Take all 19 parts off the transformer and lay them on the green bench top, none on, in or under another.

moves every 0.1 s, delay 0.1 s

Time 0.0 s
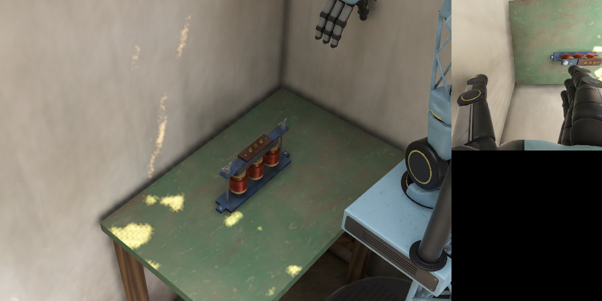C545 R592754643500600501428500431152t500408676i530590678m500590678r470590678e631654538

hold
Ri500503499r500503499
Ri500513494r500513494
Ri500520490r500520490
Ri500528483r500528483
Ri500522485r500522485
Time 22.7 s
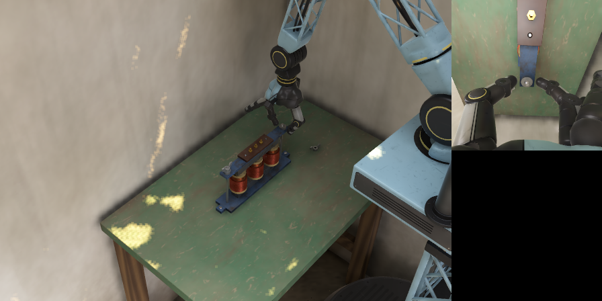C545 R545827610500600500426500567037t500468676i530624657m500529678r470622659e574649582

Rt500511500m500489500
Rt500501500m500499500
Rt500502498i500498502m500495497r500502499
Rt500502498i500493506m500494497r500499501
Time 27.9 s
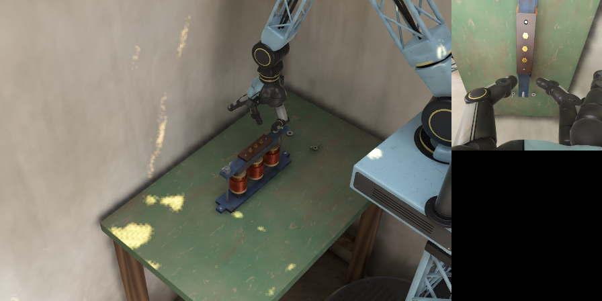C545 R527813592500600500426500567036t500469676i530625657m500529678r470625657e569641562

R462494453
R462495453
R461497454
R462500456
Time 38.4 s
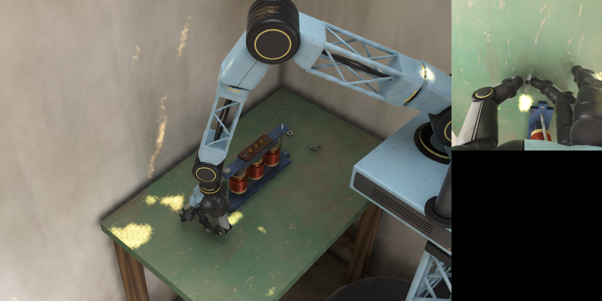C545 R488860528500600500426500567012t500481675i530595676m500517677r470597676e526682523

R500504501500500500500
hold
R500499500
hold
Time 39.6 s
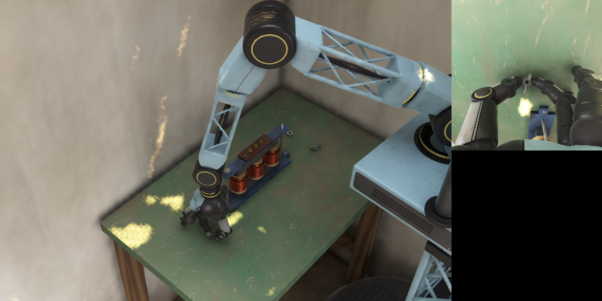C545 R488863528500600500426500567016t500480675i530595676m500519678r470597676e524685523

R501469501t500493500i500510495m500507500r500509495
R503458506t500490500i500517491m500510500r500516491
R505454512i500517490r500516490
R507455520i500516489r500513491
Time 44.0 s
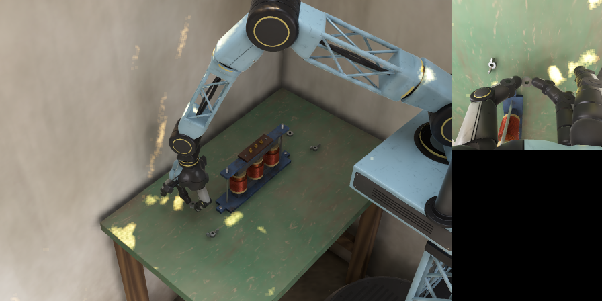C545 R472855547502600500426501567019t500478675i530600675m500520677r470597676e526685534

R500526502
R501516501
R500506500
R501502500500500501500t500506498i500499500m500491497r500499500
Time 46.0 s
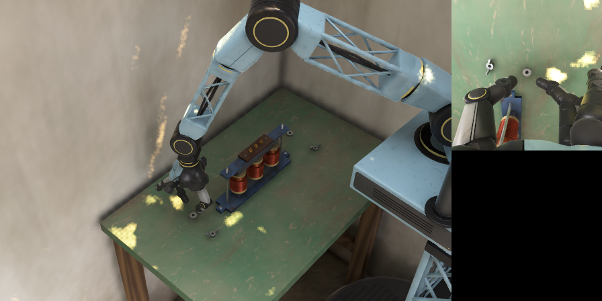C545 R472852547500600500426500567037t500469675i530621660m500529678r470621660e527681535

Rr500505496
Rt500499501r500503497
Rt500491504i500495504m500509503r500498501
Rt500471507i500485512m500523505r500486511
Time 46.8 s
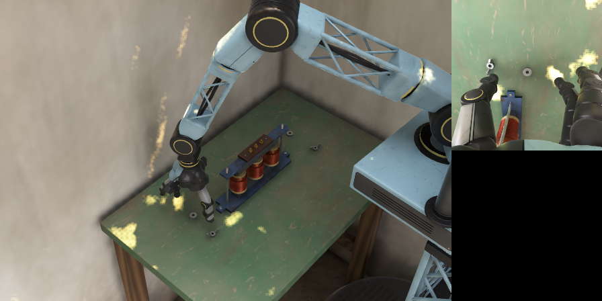C545 R472852547500600500426500567141t500416679i530597676m500581681r470595676e527681535

Rt500490496i500494502m500510497
Rt500493497
R500499500t500498498i500498500m500499499r500497500
R500494500t500504499i500495500m500494500r500494500
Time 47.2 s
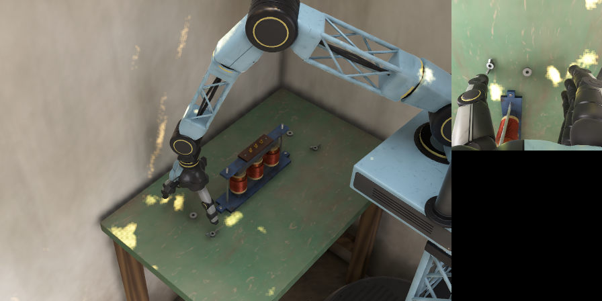C545 R472852547500600500426500567152t500408676i530590678m500590678r470591678e527681535

R501488500t500508500i500492500m500491500r500492500
R502481501t500510500i500490500m500490500r500491500
R503475502t500510500i500490500m500490500r500490500
R505471503t500509500i500490500m500490500r500490500
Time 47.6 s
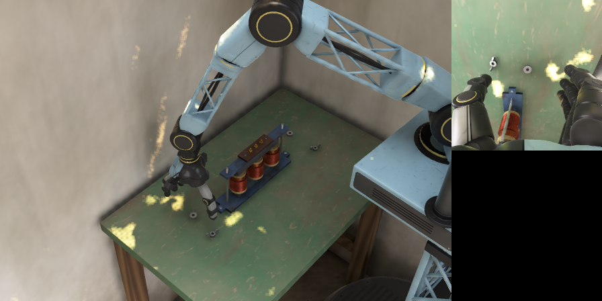C545 R473846547500600500426500567138t500417676i530580678m500579678r470580678e529678534

R508468503t500507500i500490500m500490500r500489500
R513469505t500506500i500489500m500489500r500489500
R516471508t500506500i500489500m500489500r500489500
R520476511t500507499i500489500m500489500r500489500
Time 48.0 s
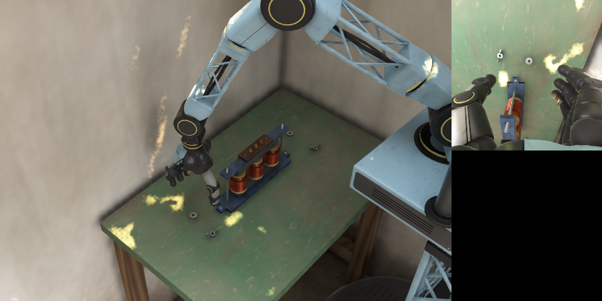C545 R477834549500600500426500567117t500426677i530567678m500566678r470567678e535667534

R522479512t500508499i500489500m500489500r500489500
R525482514t500509499i500488500m500489500r500489500
R526485516t500509500i500488500m500489500r500489500
R527489518t500510500i500488500m500488500r500489500
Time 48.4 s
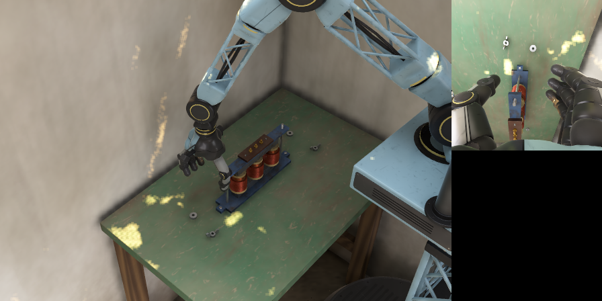C545 R486825554499600500426500567095t500435676i530553678m500553678r470554678e542658537

R527492519t500510500i500489500m500488500r500488500
R527494520t500511500i500495500m500495500r500489500
R527495520t500510500i500495500m500495500r500495500
R526496521t500510500i500495500m500496500r500496500
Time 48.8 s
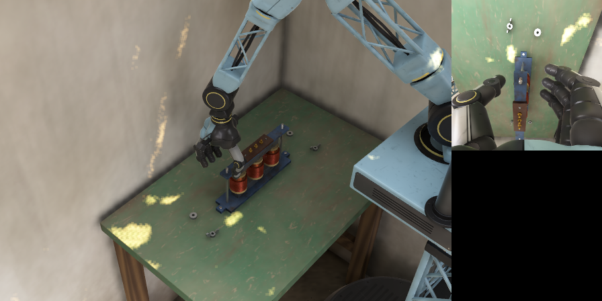C545 R499822563500600500426500567071t500447676i530542678m500542678r470540678e550651544

R526497521t500511500
R526499522t500501500i500499500m500499500
R526499522t500504499i500497499m500497499r500497499
R525500523t500502500i500499500m500499500r500500499
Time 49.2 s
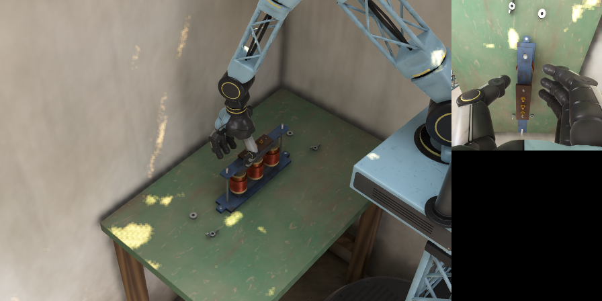C545 R508821570500600500426500567061t500454676i530539678m500538678r470538678e554649550

R525501523t500505500
R525503523t500501500r500501500
R523504522t500504499i500498499m500498499r500498500
R518506518t500501500i500501500m500501500r500500501
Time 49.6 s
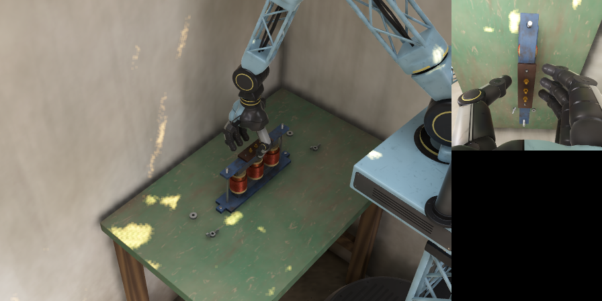C545 R519822581500600500426500567057t500457676i530538678m500537678r470538678e560647559

R512508513t500501500i500499500m500500499
R507510507t500501500i500501500m500501500r500501500
R503511502
R500507500
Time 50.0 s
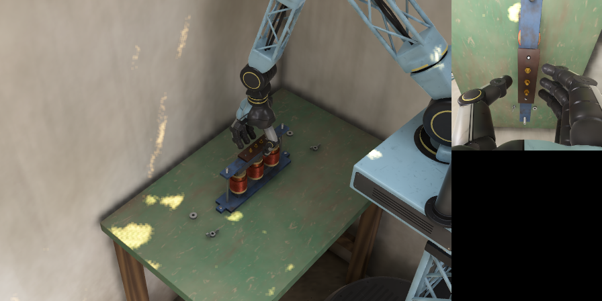C545 R523825584500600500426500567055t500458676i530537678m500537678r470538678e560649563

hold
hold
hold
Rt500503500i500497500m500497500r500497500
Rt500506500i500494500m500494500r500493500
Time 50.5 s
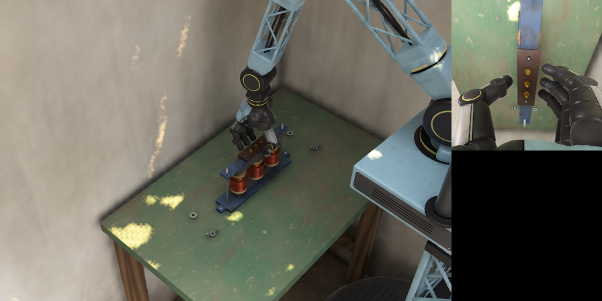C545 R522827584500600500426500567055t500459675i530538678m500538678r470538678e559650563

Rt500510500i500490500m500490500r500490500
Rt500511500i500490500m500490500r500490500
Rt500503500i500499500m500499500r500499500
Rt500505498i500499499m500499499r500498499
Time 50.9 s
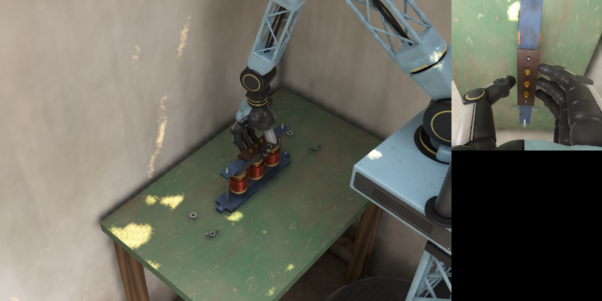C545 R522827584500600500426500567039t500467676i530529678m500529678r470530678e559650563

Rt500509497i500497498m500496498r500496498
Rt500510497i500495499
R501499500t500511498i500493499m500493499r500492499
R501496500m500493499
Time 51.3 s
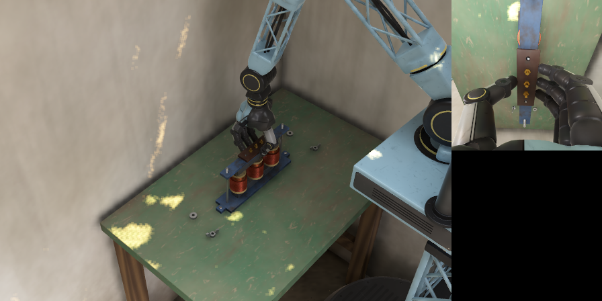C545 R522827584500600500426500567036t500470675i530529677m500529677r470529677e559650563

R500487500m500492499
R500473500t500510497r500492498
R511472501
R532485504
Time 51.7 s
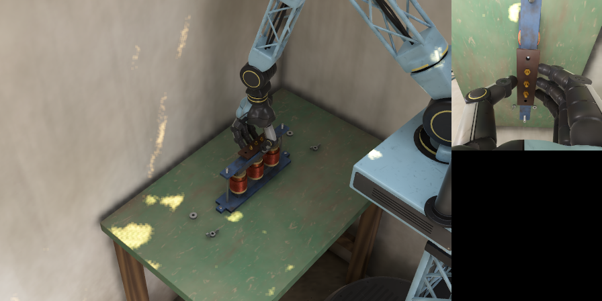C545 R522822584500600500426500567035t500470675i530528678m500528678r470528678e562646561

R548502507
R553509508
R553512507
R553514506
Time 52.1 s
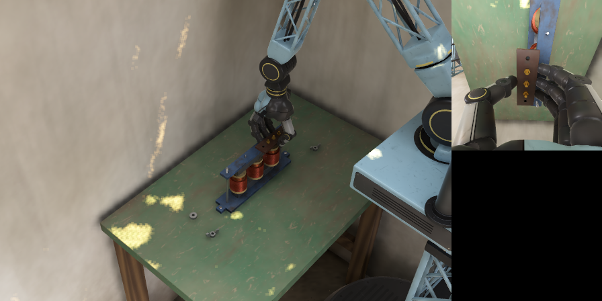C545 R541820587500600500426500567035t500469675i530528678m500528678r470528678e572641567

R552516506
R552517507
R551518507
R550519507
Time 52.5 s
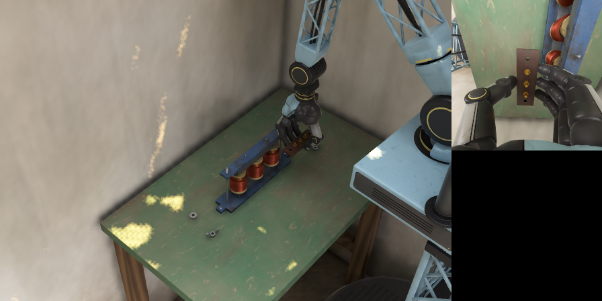C545 R563827590500600500426500567035t500469675i530528678m500528678r470528678e577645579

R550521506
R549523506
R548526506
R546528506
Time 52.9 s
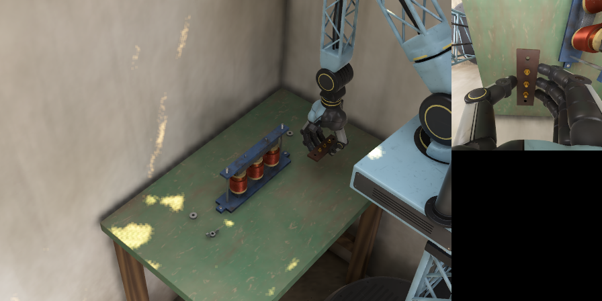C545 R580835592500600500426500567035t500469675i530528678m500528678r470528678e581650590

R542532505
R537538505
R526541504
R514540502
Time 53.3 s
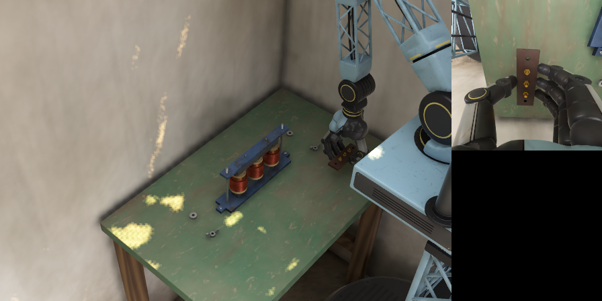C545 R599851594500600500426500567035t500469675i530528678m500528678r470528678e584670610

R505532500
R501522500
R500511500
hold
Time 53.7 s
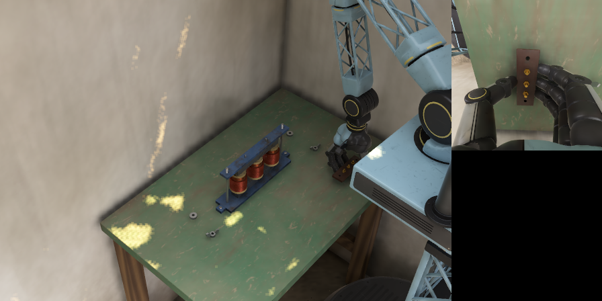C545 R601862595500600500426500567035t500469675i530528678m500528678r470528678e581681615

hold
hold
R500501500t500506498i500497499m500497499r500497499
Rt500501500i500499500m500499500r500499500
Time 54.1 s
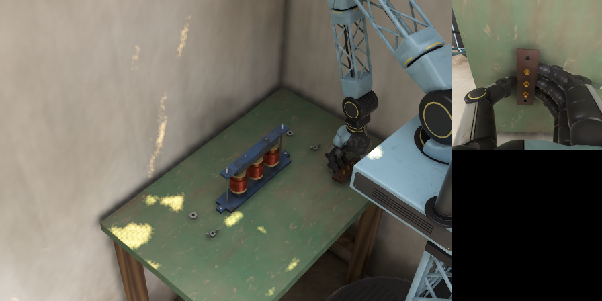C545 R601863595500600500426500567035t500469675i530528678m500528678r470528678e580682615

Rt500499500i500501500m500501500r500501500
Ri500501500
R500497500t500499500i500502500m500501500r500501500
R500493500m500502500r500501500
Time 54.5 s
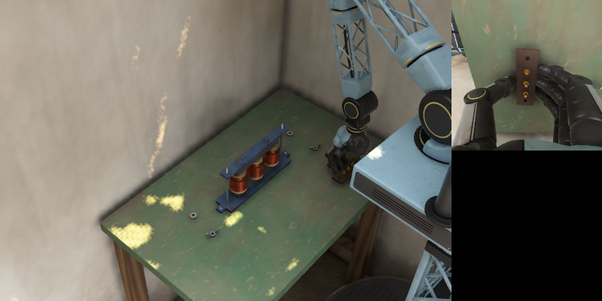C545 R601863595500600500426500567038t500467676i530529678m500529678r470529678e580683615

R498480499t500495500i500505500m500505500r500505500
R494467499i500505500m500506500r500506500
R483458498i500505500
R472458496r500503500
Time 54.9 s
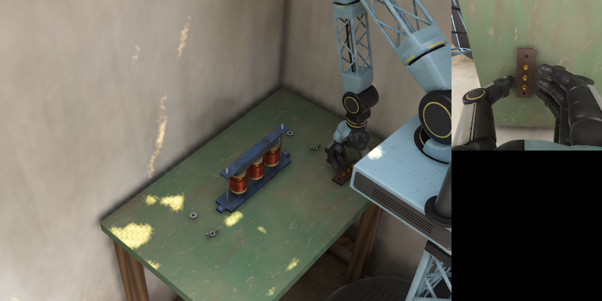C545 R600856595500600500426500567045t500464676i530533678m500533678r470533678e582674611

R463461495
R458466494t500499500m500501500
R454470494
R452473494
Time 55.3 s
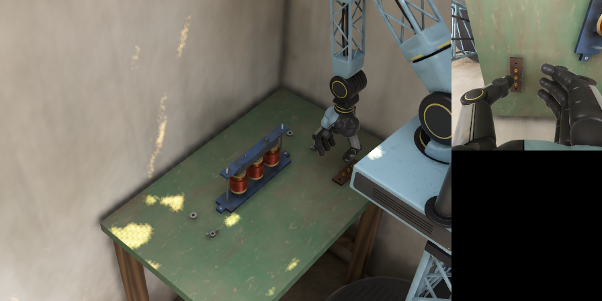C545 R587840593500600500426500567050t500462676i530536678m500536678r470536678e581655595

R451475494
R450477494
R450479493
R449481493
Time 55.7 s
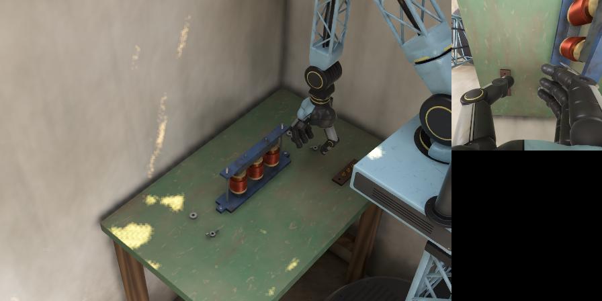C545 R564828590500600500426500567051t500462676i530536678m500536678r470536678e576644576

R448482493
R447483494
R448484494
R448487493
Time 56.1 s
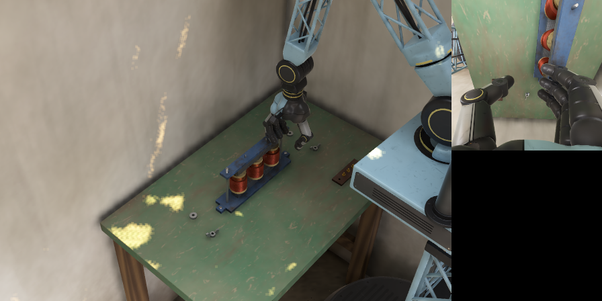C545 R546821587500600500426500567051t500462676i530536678m500536678r470536678e572642567

R449493493
R454501494
R472517497
R489529499
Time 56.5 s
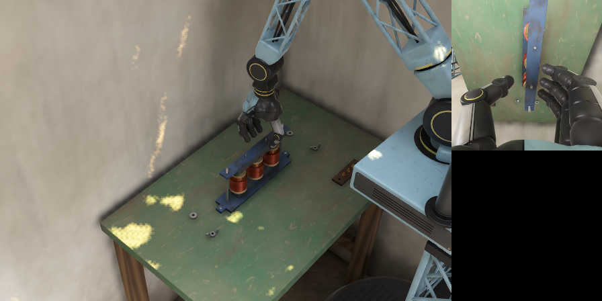C545 R525818585501600500426500567051t500462676i530536678m500536678r470536678e564644560

R500529500
R501518500
R501507500
R501502500
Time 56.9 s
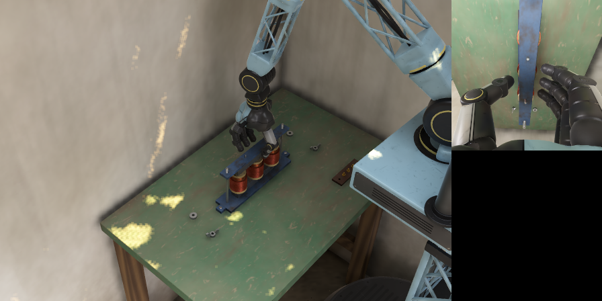C545 R522828584501600500426501567051t500462676i530536678m500536678r470536678e557651563

hold
hold
Rt500502500i500499500m500498500r500498500
Rt500505500i500495500m500495500r500494500
Rt500508500i500492500m500491500r500491500
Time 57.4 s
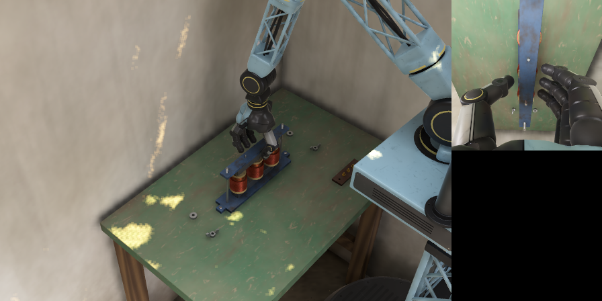C545 R522829584500600500426500567050t500462676i530536678m500536678r470536678e557652563

Rt500511500i500489500m500489500r500489500
Rt500512500i500489500m500489500r500489500
Rt500503500i500499500m500498500r500498500
Rt500507497i500498499m500497498r500496498
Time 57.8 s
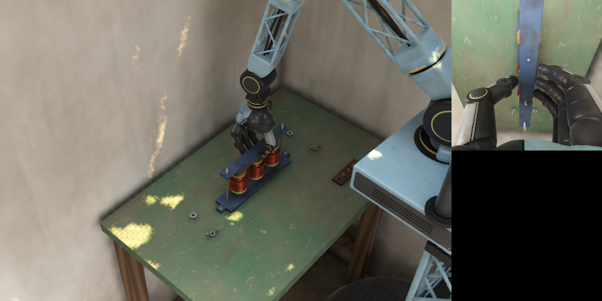C545 R522829584500600500426500567029t500473676i530525678m500525679r470525679e557652563

Rt500515494i500494498m500493497r500492497
Rt500519492i500490497m500490496r500489496
R500497500
R500492500t500519493i500489497m500488497r500487496
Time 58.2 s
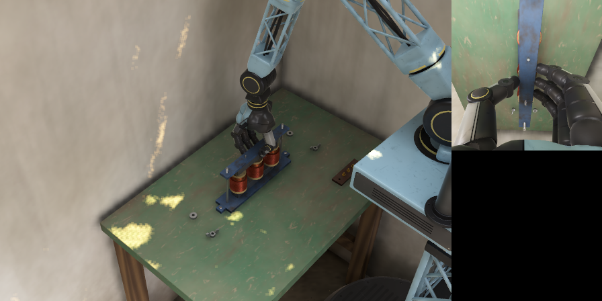C545 R522829584500600500426500567027t500475675i530525678m500525677r470525678e557652563

R500479500
R501465500
R503454497
R507455493
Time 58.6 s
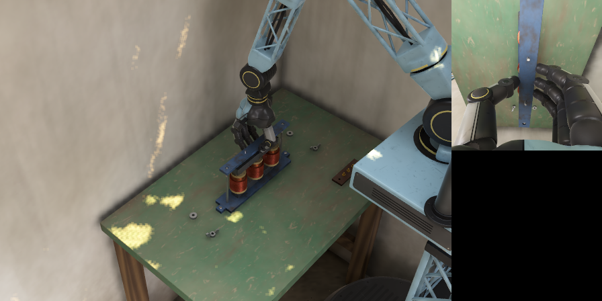C545 R522820584500600500426500567026t500475675i530524678m500524678r470524678e564643559

R518477483
R530504473
R537522468
R536525468
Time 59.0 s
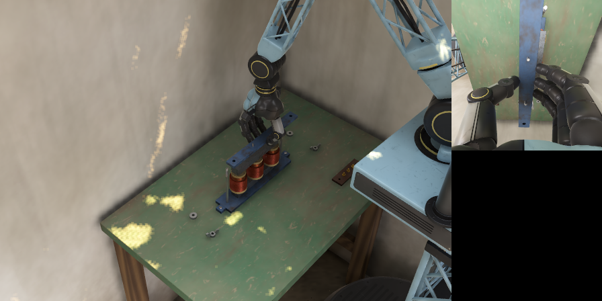C545 R529813578500600500426500567026t500474675i530524678m500524678r470524678e569638555

R535526469
R534529470
R532532472
R531534473
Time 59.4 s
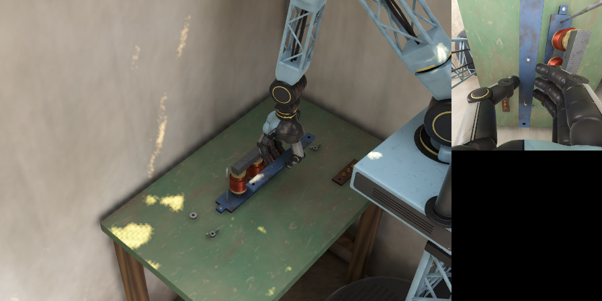C545 R543825565500600500426500567026t500474675i530524678m500524678r470524678e563643555

R529536475
R526538477
R522542480
R518544484
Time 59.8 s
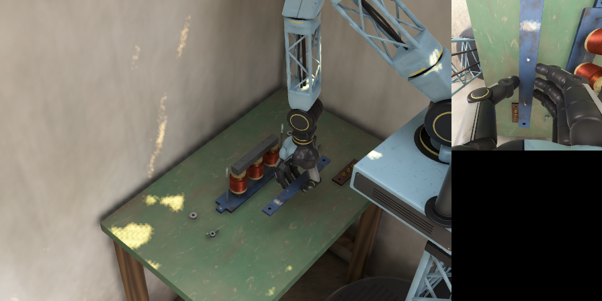C545 R555841555500600500426500567026t500474675i530524678m500524678r470524678e550656558

R513542489
R508536494e475546505
R503525498e484532502
R501514500e492519501
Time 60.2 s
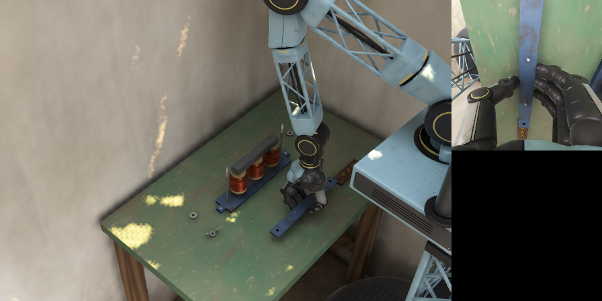C545 R560861550500600500426500567026t500474675i530524678m500524678r470524678e535680562

R500504500e498507501
Re501501501
hold
hold
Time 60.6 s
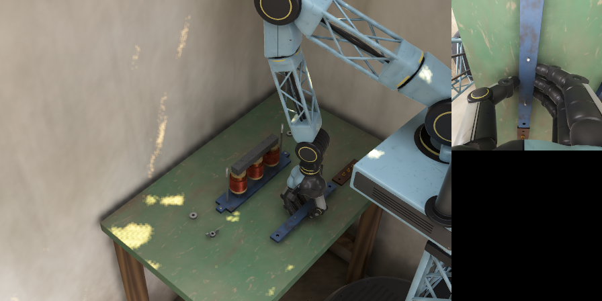C545 R560863550500600500426500567026t500474675i530524678m500524678r470524678e534682563

hold
hold
R500500500t500510497i500495498m500494498r500494498
R500501500t500501500i500499500m500499500r500499500
Rt500499500i500501500m500501500r500501500
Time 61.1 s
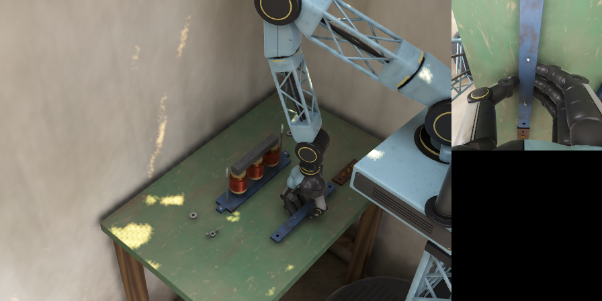C545 R560864550500600500426500567027t500474675i530525678m500524678r470524678e534682563

hold
R500497500t500499499i500502500m500502500r500502500
R500492500i500502500m500502500r500502500
R500478500t500495500i500506500m500506500r500506500
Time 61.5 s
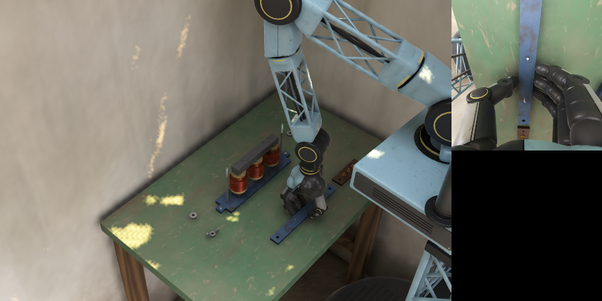C545 R560863550500600500426500567029t500473675i530526678m500526678r470525678e534682563

R499463501t500493501i500507500m500507500r500507500
R493454507t500493501m500506500r500506500
R486453514r500504500
R476458522m500502500
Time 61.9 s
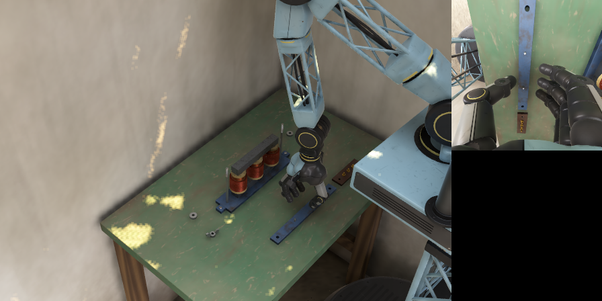C545 R558848551499600500426500567042t500467676i530532678m500532678r470532678e542667560

R468463528i500501500
R463469533t500499500
R461473535
R460477536
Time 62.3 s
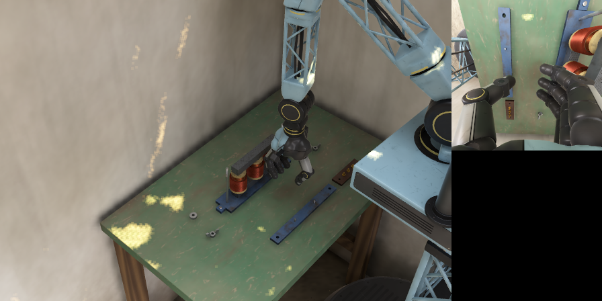C545 R546833563500600500426500567045t500465676i530533678m500533678r470533678e556650558

R459480537
R458483538
R459488537
R470504527
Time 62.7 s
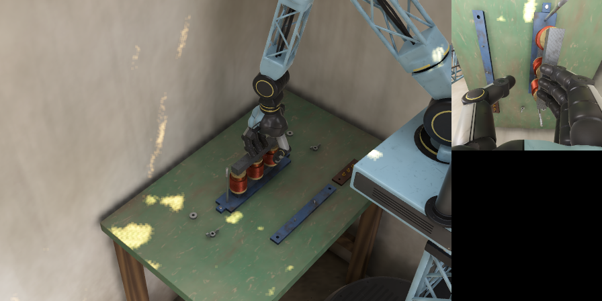C545 R527825580500600500426500567045t500465676i530533678m500534678r470533678e561647561

R483522515
R494526506
R498518502
R501508500
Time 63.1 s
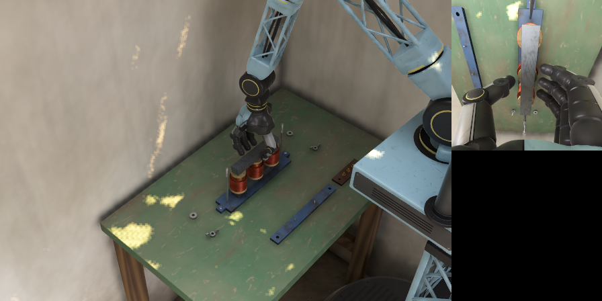C545 R522833584501600500426501567045t500465676i530533678m500534678r470534678e555655565

hold
hold
hold
Rt500501500i500499500m500499500r500499500
Rt500505500i500495500m500495500r500495500
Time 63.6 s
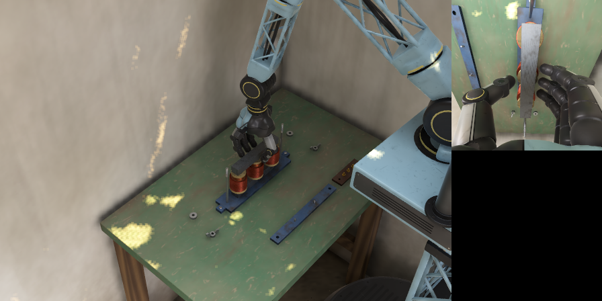C545 R522833584500600500426500567045t500465676i530533678m500534678r470534678e555655565

Rt500508500i500492500m500492500r500492500
Rt500511500i500490500m500489500r500489500
Rt500512500i500489500m500489500r500489500
Rt500502500i500499500m500499500r500499500
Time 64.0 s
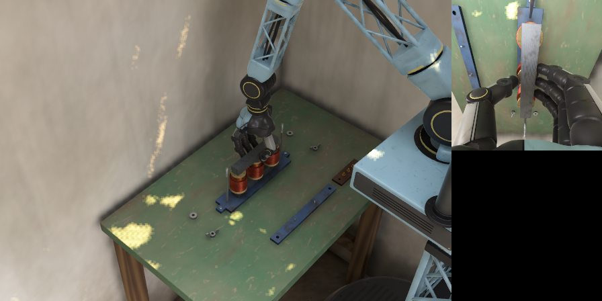C545 R522833584500600500426500567029t500473676i530525678m500525678r470525678e555655565

Rt500505498i500498499m500498499r500498499
R501500499t500512494i500494497m500494497r500494497
Rt500518492i500490496m500490496r500489496
R500497500m500490496
R501494498t500518493i500488496m500488496r500488496
